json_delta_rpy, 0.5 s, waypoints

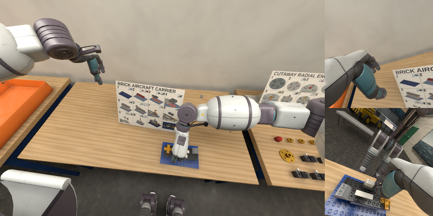R 311 -55 93, -5 5 -100, -98 19 6, 1, tips 22 47 153, 30 67 154, 5 70 155. L 588 386 350, 0 0 -100, -93 -36 0, 69, tips 21 -13 153, 30 -103 155, 6 -102 154. Base. Camera 148 9 734, 58 7 -81, 12 -99 0

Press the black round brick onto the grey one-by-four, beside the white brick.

{"right": {"position": {"x": 0.0, "y": -0.8, "z": 1.7}, "rotation": {"roll": -0.1, "pitch": -0.1, "yaw": 0.0}, "grip": 0.05, "thumb": {"thumb_x": -0.1, "thumb_y": -2.7, "thumb_z": 0.3}, "index": {"index_x": 0.3, "index_y": 2.9, "index_z": 0.3}, "middle": {"middle_x": -0.3, "middle_y": 2.2, "middle_z": -0.3}}, "left": {"position": {"x": 0.5, "y": -0.1, "z": 0.1}, "grip": 0.57, "thumb": {"thumb_x": 0.2, "thumb_y": -0.3, "thumb_z": 0.0}, "middle": {"middle_x": 0.0, "middle_y": 0.2, "middle_z": 0.0}}, "base": {"forward": 0.1, "left": 0.1, "turn_left": 0.0}}
